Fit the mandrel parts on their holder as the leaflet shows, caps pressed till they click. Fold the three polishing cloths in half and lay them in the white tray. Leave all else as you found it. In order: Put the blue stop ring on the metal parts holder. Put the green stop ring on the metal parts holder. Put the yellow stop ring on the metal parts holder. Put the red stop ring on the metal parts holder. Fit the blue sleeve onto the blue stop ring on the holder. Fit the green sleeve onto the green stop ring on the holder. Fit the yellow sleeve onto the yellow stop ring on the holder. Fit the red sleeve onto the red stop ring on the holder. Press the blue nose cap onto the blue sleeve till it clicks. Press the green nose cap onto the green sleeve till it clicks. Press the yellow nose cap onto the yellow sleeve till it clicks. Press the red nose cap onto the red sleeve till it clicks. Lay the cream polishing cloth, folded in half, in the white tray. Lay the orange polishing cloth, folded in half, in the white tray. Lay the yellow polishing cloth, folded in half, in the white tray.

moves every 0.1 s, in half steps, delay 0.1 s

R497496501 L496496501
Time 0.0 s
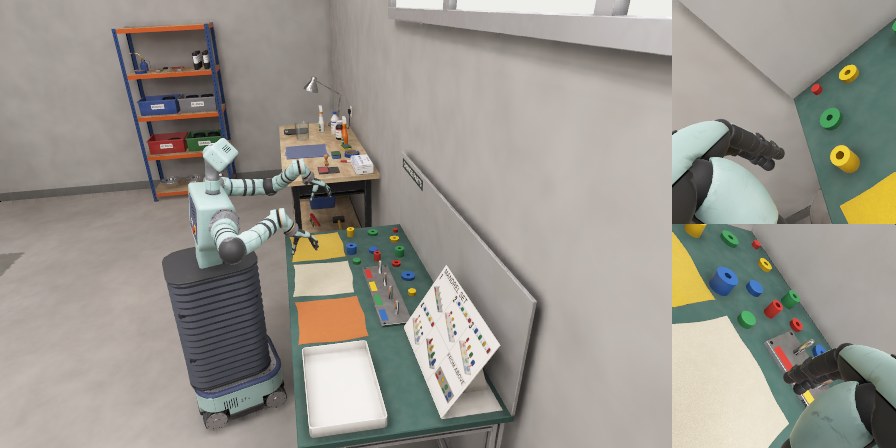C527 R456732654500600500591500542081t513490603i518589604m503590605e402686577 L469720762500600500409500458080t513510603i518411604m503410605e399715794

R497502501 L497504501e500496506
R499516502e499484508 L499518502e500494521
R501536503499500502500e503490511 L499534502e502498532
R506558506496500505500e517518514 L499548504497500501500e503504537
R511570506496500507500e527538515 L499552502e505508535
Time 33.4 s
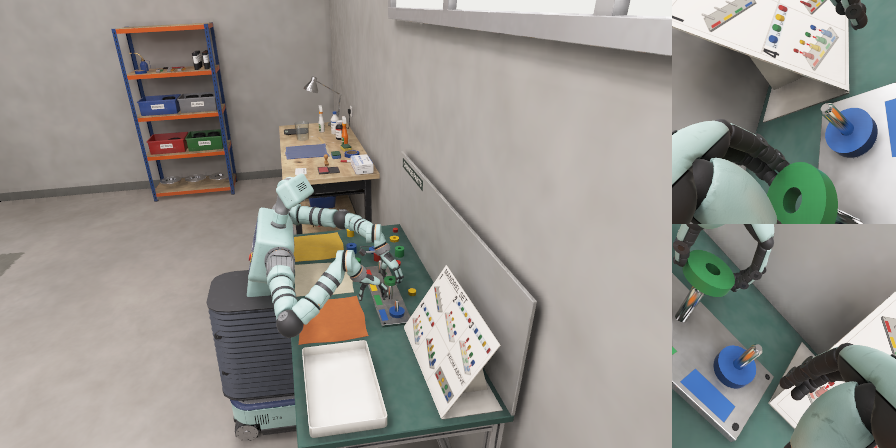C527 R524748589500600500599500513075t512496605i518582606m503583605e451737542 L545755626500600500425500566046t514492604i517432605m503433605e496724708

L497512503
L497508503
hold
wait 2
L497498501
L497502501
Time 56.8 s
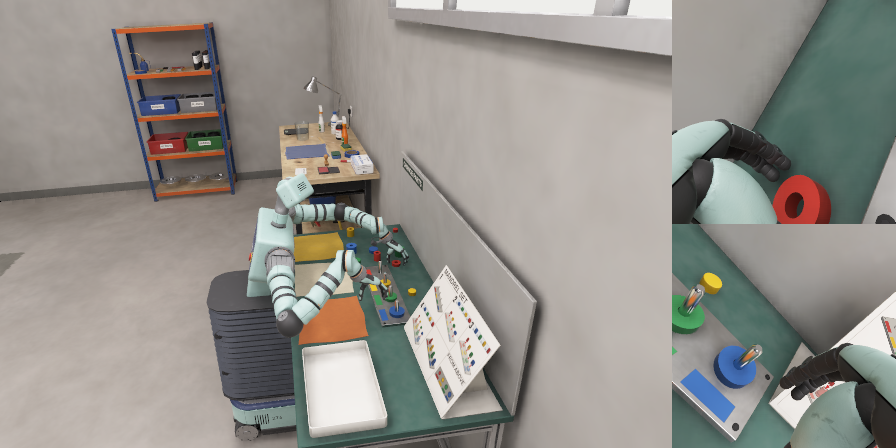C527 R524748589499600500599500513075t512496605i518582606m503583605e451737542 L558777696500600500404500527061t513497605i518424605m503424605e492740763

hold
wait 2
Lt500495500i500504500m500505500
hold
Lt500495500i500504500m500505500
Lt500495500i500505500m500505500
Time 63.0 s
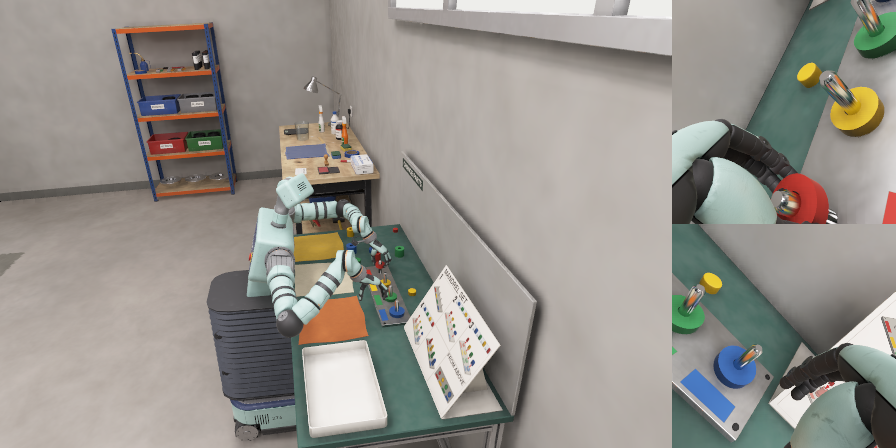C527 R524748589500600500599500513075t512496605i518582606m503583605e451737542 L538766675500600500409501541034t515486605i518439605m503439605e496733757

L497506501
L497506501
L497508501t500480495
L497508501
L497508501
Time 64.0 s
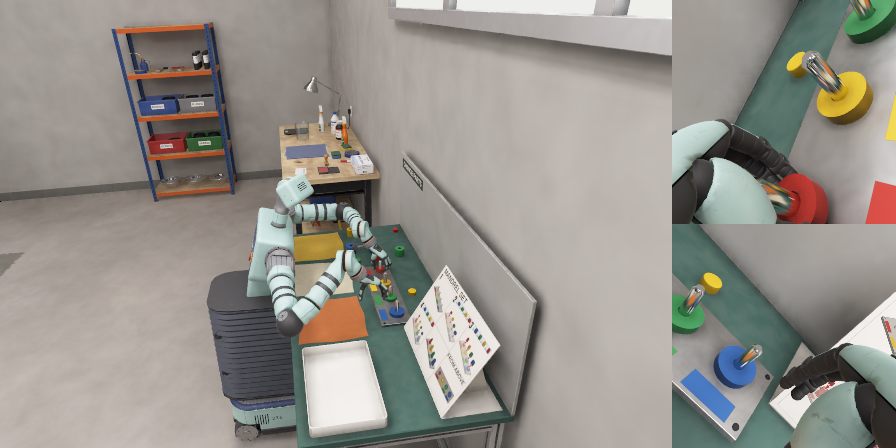C527 R524748589499600500599500513075t512496605i518582606m503583605e451737542 L538772675500600500409501541034t514486604i518439605m503439605e496737757

L497506501
L497504501
hold
hold
Lt499480496
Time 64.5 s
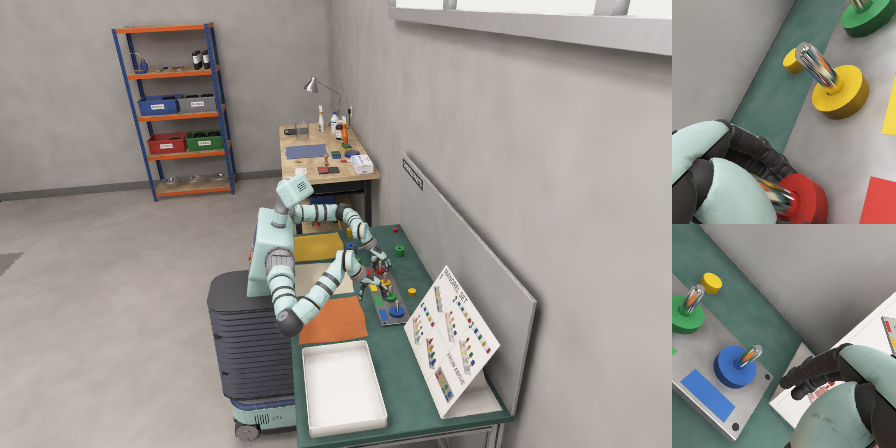C527 R524748589499600500599500513075t512496605i518582606m503583605e451737542 L538774675500600500409501541034t514486604i518439605m503439605e495738757

hold
Lt500490499i499506499m500504499
Lt501500500i500499500m500501500
Lt501501500m500499500
Lt501501500i500498500m500498500
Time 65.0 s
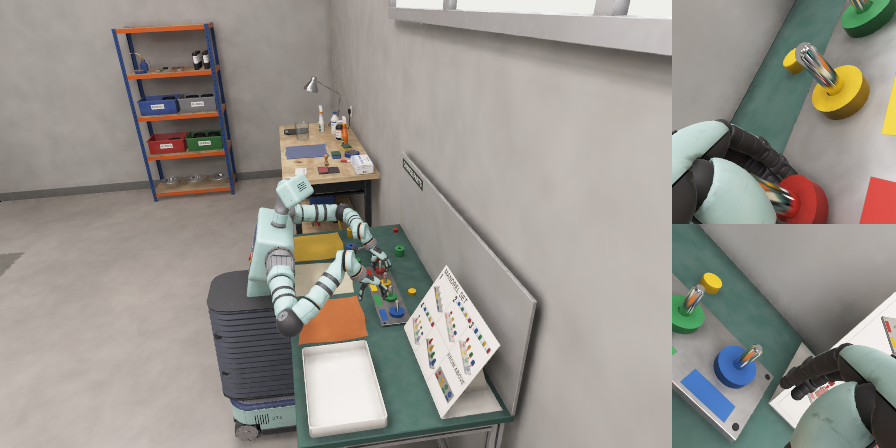C527 R524748589499600500599501513075t512496605i518582606m503583605e451737542 L538774675500600500409501541036t514488605i518439605m503439605e495738757

Lt500501500i500498500m500497500
Lt500502500i500497500m500497500
Lt500507500i500491500m500491500
Lt499509500i500488500m500489500
Lt499507500
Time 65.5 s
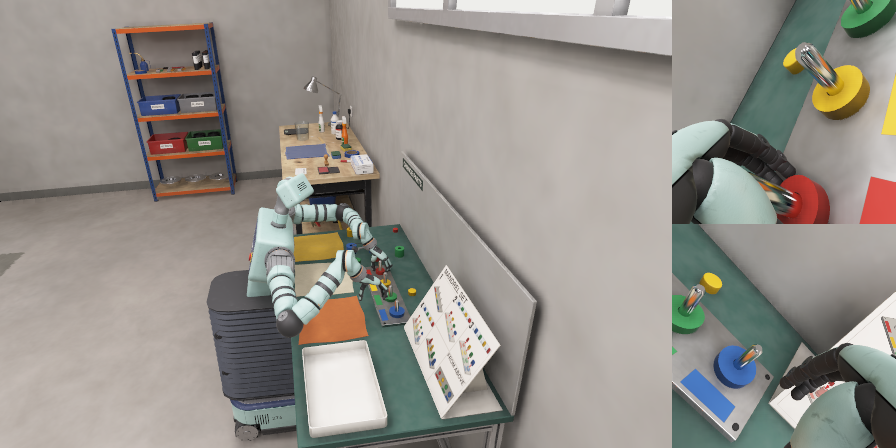C527 R524748589500600500599500513075t512496605i518582606m503583605e451737542 L538774675501600500409501541047t514492605i518432605m503432605e495738757

hold
hold
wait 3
L497490501
L497476501
L497460501
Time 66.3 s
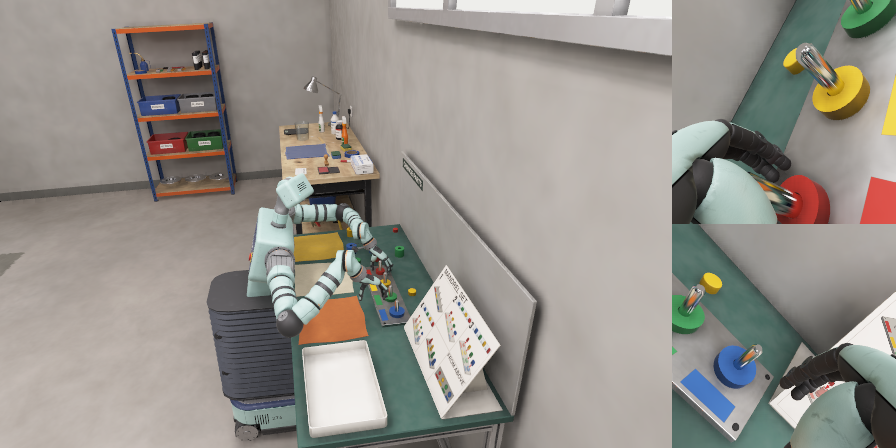C527 R524748589499600500599501513075t512496605i518582606m503583605e451737542 L538774675501600500409501541060t513497605i518425605m503425605e495738757

L497446501
L496432505
L496420507
L488432523500498500500
L479460552500492500500
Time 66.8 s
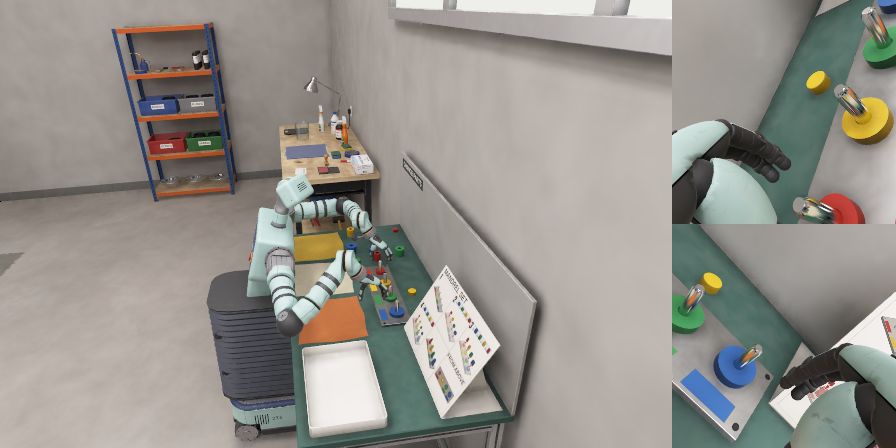C527 R524748589499600500599501513075t512496605i518582606m503583605e451737542 L537758676501600500409501541060t513497605i518425605m503425605e496728757

L473482571500488500500
L470496581499486502500
Re508508502 L477500564499490502500
Re511520504 L488500530
Re518528508 L496500507502498501500
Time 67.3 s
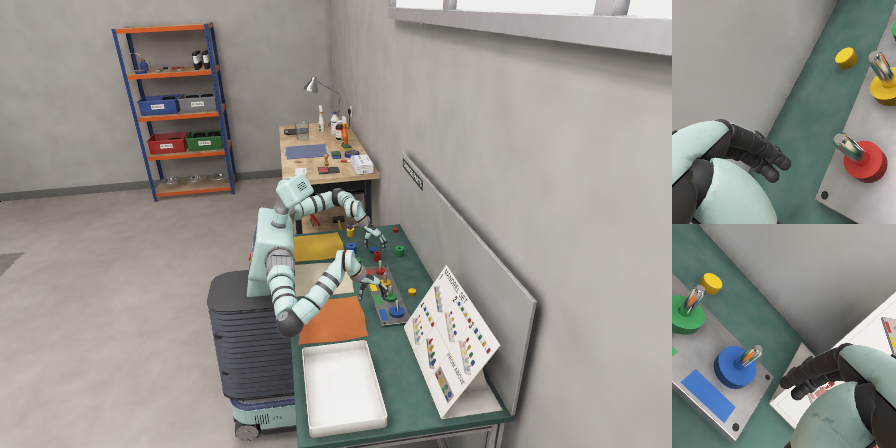C527 R523748589500600500599500513075t512496605i518582606m503583605e452738542 L532753693501600499405501532060t513497605i518425605m503425605e489723772

R497498510500498500500 L491498520502496501500
R494496525500496500500e514498502 L478500554500492500500
R488494544500494500500e520484504 L471500577500488500500
R487494561500490500500e522474503 L469500582500486500500
R485498571500488500500e526462504 L470502581499486502500
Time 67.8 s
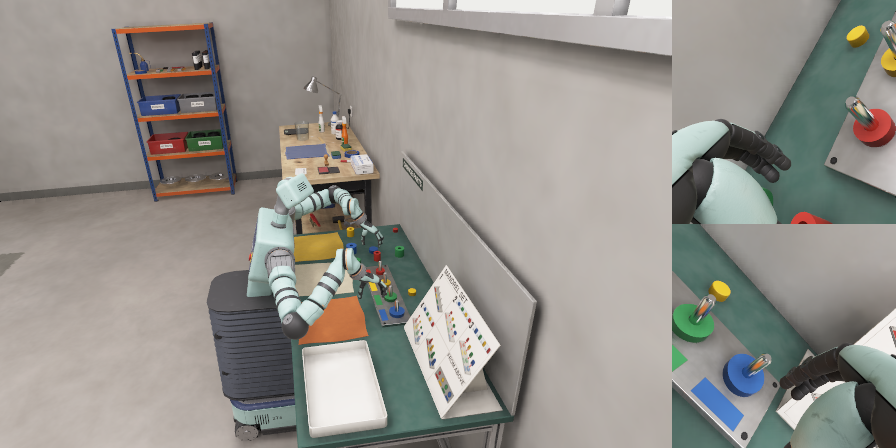C527 R523748594499600500599501516075t512496605i518582606m503583605e456740543 L528754703501600499403501526060t513497605i518425605m503425605e483722780

R484498581500486500500e535448509 L470502581501488503500
R484498589503486499500e539436515 L470500581502488501500
R483496591503484499500e544430519 L472500581500486500500
R482496589503484499500e558454527 L470502581499486502500
R482496589503486499500e580496539 L470500581501488503500
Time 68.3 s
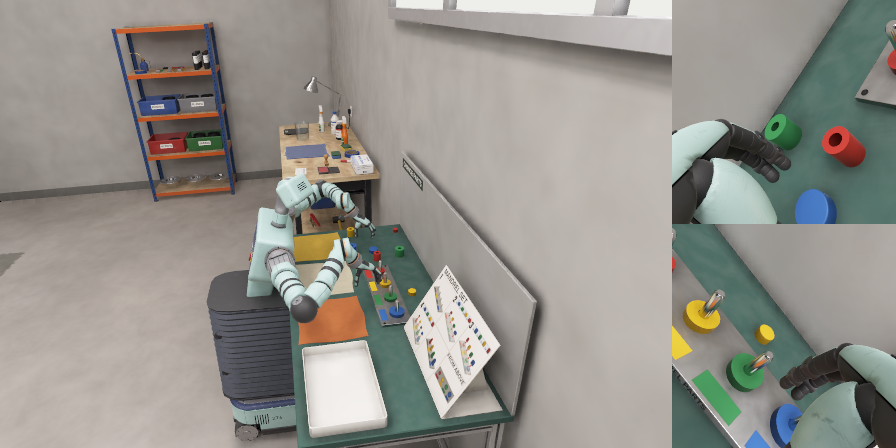C527 R519748617499600499596501528075t512496605i518582606m503583605e465724546 L521755725501600499401501514060t513497605i518425605m503425605e466720796

R483498591502486501500e598522549 L470500579502488501500
R483496591502484501500e600526562 L471500577502486501500
R484498589503484499500e591524569 L470502579499486502500
R484498589503484499500e583518575 L470500579500488500500
R481498591502484501500e577512582 L470500579500488500500
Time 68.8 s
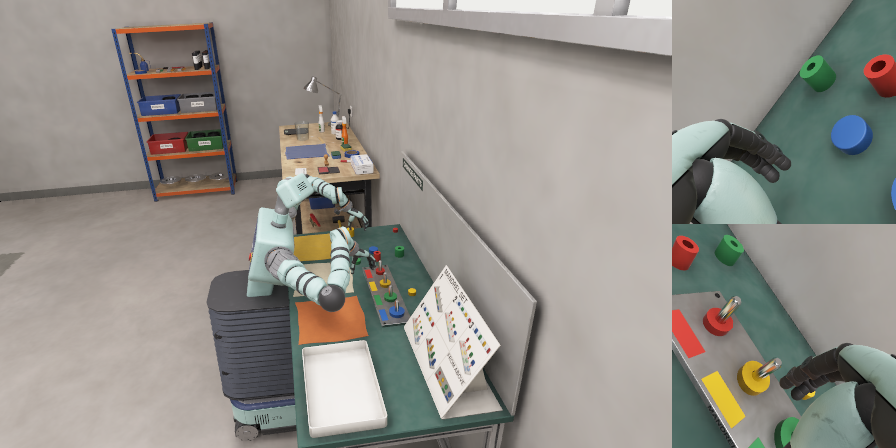C527 R516749641500600500591500541075t512496605i518582606m503583605e489726560 L513756747500600499400500501060t513497605i518425605m503425605e442714806

R482500589502484501500e567510585 L470500579500486500500
R484500587501484498500e558510586 L474498574500486500500
R484502587501484498500e551512588 L476498562502490501500
R484504587503486499500e542514589 L480498548502492501500
R486506588502486501500e535508587 L486500536499494502500
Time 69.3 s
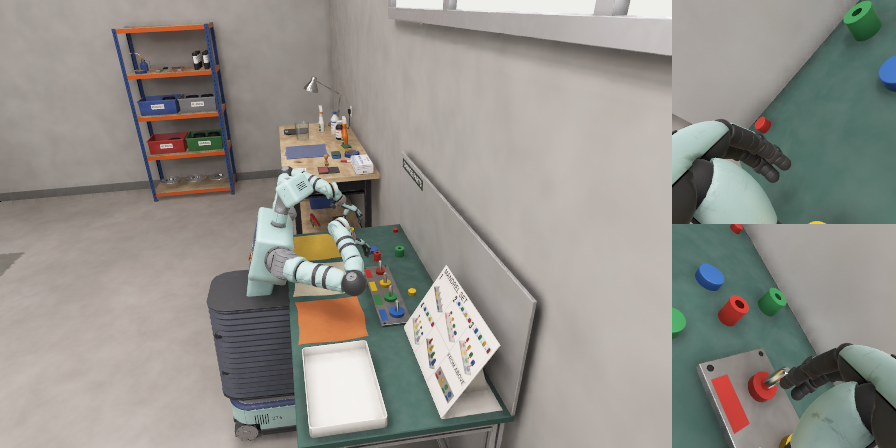C527 R512749666500600499584500554075t512496605i518582606m503583605e507727584 L507757768501600500400501490060t513497605i518425605m503425605e420702804

R487506586502486501500 L491498522500496500500
R487506586502486501500
R487508586504486499500
R487510586504484499500
R487510584502484501500e503534581
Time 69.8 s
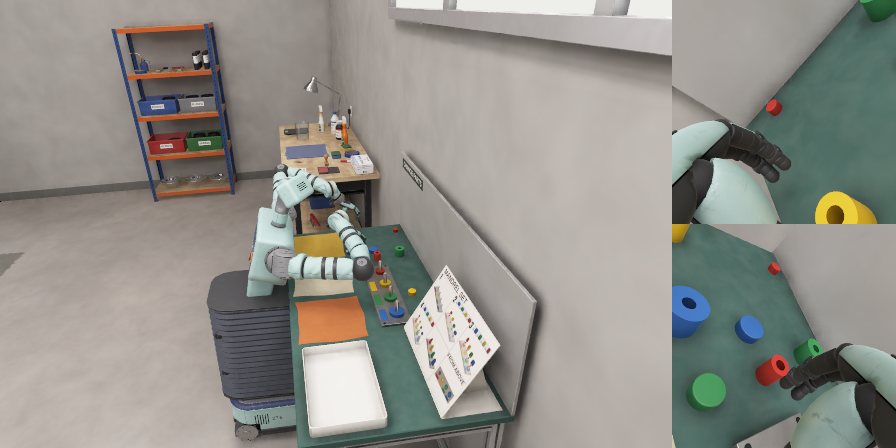C527 R509752691500600499576500565075t512496605i518582606m503583605e515728608 L505757773500600500401500487060t513497605i518425605m503425605e415699803

R487508584502486501500e497534581
R487510586503486499500
R489510587504486499500
R489510579504486501500
R491508566503488499500
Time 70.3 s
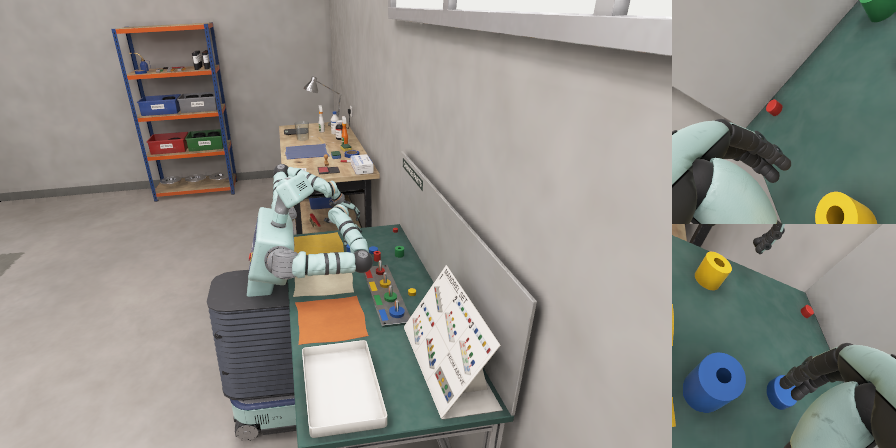C527 R506756715500600499566501575075t512496605i518582606m503583605e514733631 L505757773500600500401500487060t513497605i518425605m503425605e416699803

R493506553503490499500
R496502539504492501500
R498500520
R498498506
hold
